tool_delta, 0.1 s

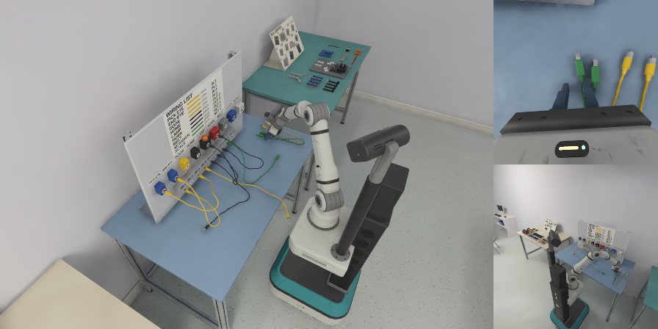R 125 1233 1423, -44 88 15, 32 0 95, 26. Base. Camera 1254, 0 72 69, 100 0 0

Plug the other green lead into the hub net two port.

R504500504501501501500 B500500500
